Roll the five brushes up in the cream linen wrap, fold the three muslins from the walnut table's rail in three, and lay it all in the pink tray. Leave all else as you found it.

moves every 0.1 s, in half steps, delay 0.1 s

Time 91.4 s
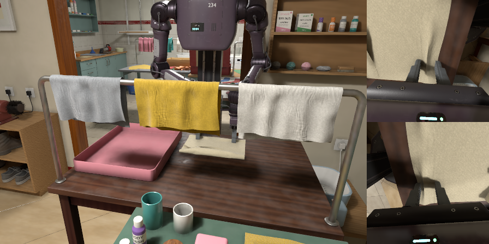C521 R518630533500600500475500403030e467556605 L560630522500600500524500597030e605548595

R497504497500500500492 L499504497500500500493
L499504497
R497504497500500500497 L499504497500500500496
L499504497
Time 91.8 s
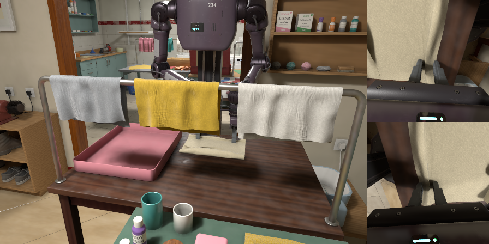C521 R518630532501600500475500403022e467556604 L560630521500600500524500597023e604548594

R497506497500500500496 L499504497500500500495
R497504497 L500504496
R497504497500500500496 L500504496500500500496
R497504497
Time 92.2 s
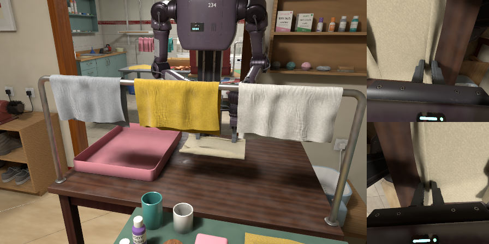C521 R517630531501600500475500403016e468557604 L559630520500600500524500597015e603548594

R496504499500498500497 L499504497500500500497
R497504497 L499502497
R497504497500500500497 L499504497500500500497
L499504497
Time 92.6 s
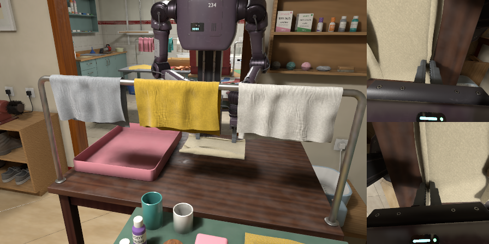C521 R517630530501600500476501403008e468557604 L559630520500600500524500597008e603549593

R498506499 L499504497
R497506497
L501504498
R496504499
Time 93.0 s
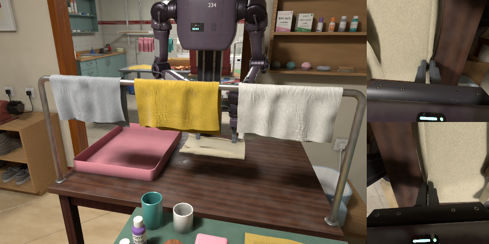C521 R517630530501600500476501403002e468557603 L559630519500600500524500597007e602549593

hold
hold
R497506501
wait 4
Re490500492
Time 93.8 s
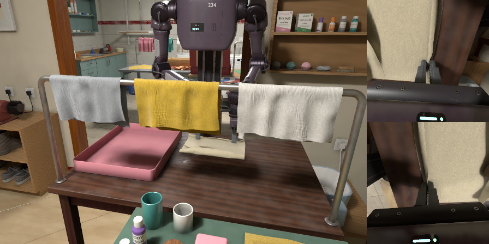C521 R517630529501600500476501403002e468557603 L559630519500600500524500597007e602549593

hold
Re487500489
hold
Re489502485
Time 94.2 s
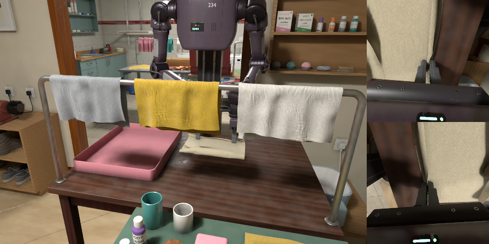C521 R517630529501600500476500403002e466557602 L559630519500600500524500597007e602549593

hold
Re488500481
R497500501499500502500 L500500500498500499500
R496490499497500501500 L499490497496500500500
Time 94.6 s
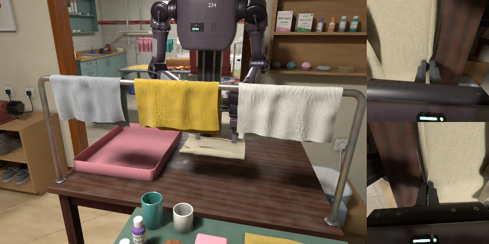C521 R517630529500600500476500403002e464557599 L559630519500600500524500597007e602549593

R498476495493500502500 L500476496493500502500
R498464493490500503500 L498464493490500503500
R496458488490500503500 L495458490489500502500
R494456483490500505500 L496456483489500502500
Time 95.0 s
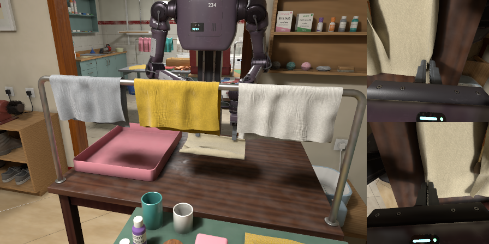C521 R516624527499600495476494403002e461556598 L559624517499600494524506597007e605548594

R494458476490500503500 L493458478490500503500
R493460474490500503500 L493460474493500502500
R492460471493500502500 L494462472493500502500
R492462471493500502500 L492462471490500503500
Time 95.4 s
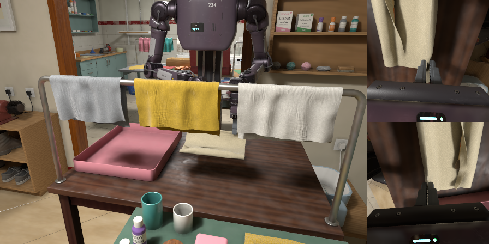C521 R515615522496599487476487404002e458556596 L557615511497599488524513596007e606548594

R492466469493500502500 L490464469
R489470466495500502500 L491470467496500500500
R489476462 L489476462
R490480460 L488478459
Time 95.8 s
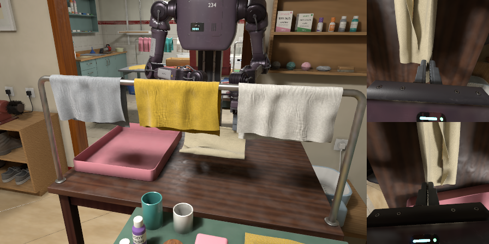C521 R513608514495599483476483404002e460556593 L555608504496598483524517596007e603550591

R490480460 L490480460
R490480460 L490482460
R490484460 L488484459500500500500
R488490459500500500500 L490490460503500499500
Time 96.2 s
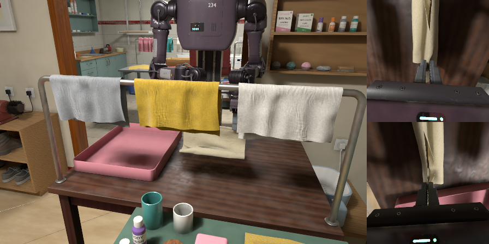C521 R510604504495599484476483404002e466557589 L553604494496598483524517596007e595554585

R488496457503500499500 L490496458503500499500
R490504458505500498500 L488502457504500500500
R488508457507500498500 L488508459507500498500
R488508457507500498500 L488508459507500498500
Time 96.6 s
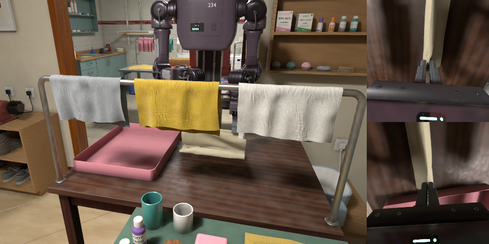C521 R508604494496599487476486404002e472557583 L550604484497599487524514596007e587557576

R490510460507500498500 L490510458505500498500
R488512463507500498500 L489512462505500498500
R489518466507500498500 L490518464507500498500
R491524467507500498500 L491524467507500498500
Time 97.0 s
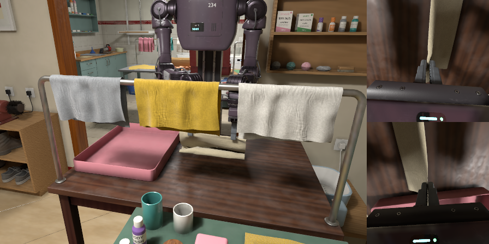C521 R506607485498600493476493403002e477555574 L548607474498600492524508597007e582558564

R490528469507500498500 L492528469508500497500
R492530471507500498500 L494530472510500497500
R492534476508500497500 L494534476509500499500
R494538483508502497500 L494538483507500498500
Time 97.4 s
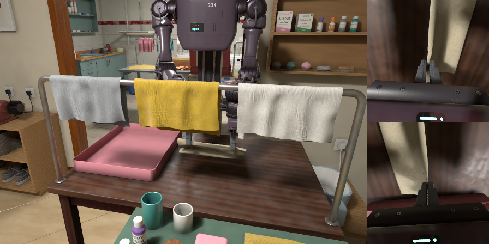C521 R504614478499600500476500403002e478552564 L546614467500600500524500597007e579557553

R496536488507502498500e495478456 L496536488507500498500
R497530492507500498500e495478457 L497530490507498498500
R495524496 L498524495505500498500
R496518499503500499500 L499516497
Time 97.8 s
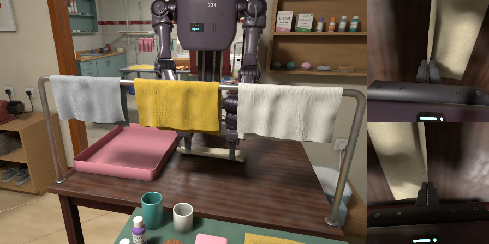C521 R503622475501600506476506403002e478548555 L545622464501600506524494597004e577555546

R498508499 L500508500500500500500
hold
L499498504500500500490
hold
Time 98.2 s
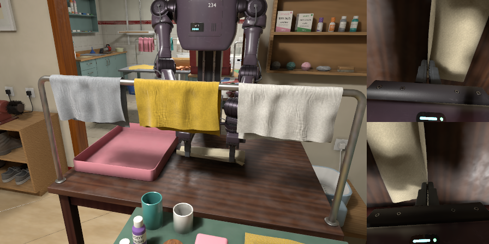C521 R503624474501600507475507403002e478547553 L545623464502600506524494597004e576555544

L499498502
hold
hold
hold
hold
